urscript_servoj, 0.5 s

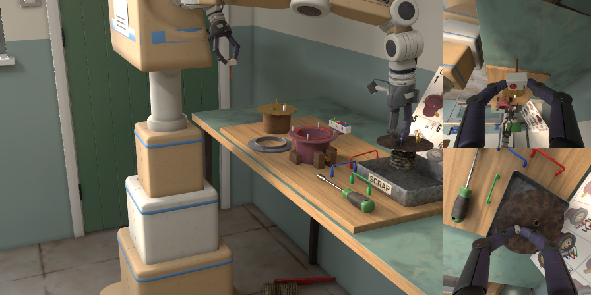R joints 92 53 -119 43 -64 24 61, 431 -587 155, 12 5 -99, 90 41 13, 3, tips 0 -9 145, 0 11 146. L joints 85 71 -90 124 -60 6 -22, 332 268 219, 13 -46 -88, 97 26 0, 31, tips 0 24 146, 0 -23 146. Torso joints 623. Base. Camera -440 -1599 591, 34 88 -34, 93 -37 -1
servoj([1.5984, 0.9284, -2.0811, 0.7432, -1.1110, 0.4257, 1.0619]) # right
rq_move(248) # right
set_thumb([0.000, -0.009, 0.145]) # right
set_index([0.000, 0.011, 0.146]) # right
servoj([1.4785, 1.2431, -1.5794, 2.1638, -1.0389, 0.1083, -0.3850]) # left
rq_move(193) # left
set_thumb([0.000, 0.024, 0.146]) # left
set_index([0.000, -0.023, 0.146]) # left
set_torso([0.623])
set_base([0.000, 0.000, 0.0000])

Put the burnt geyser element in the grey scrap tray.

servoj([1.5235, 0.9241, -2.0741, 0.6905, -1.0359, 0.4811, 1.0323]) # right
rq_move(255) # right
set_thumb([0.000, 0.011, 0.135]) # right
set_index([0.000, -0.026, 0.121]) # right
rq_move(223) # left
set_thumb([0.000, 0.012, 0.142]) # left
set_index([0.000, -0.007, 0.141]) # left
set_base([0.000, 0.000, 0.0001])
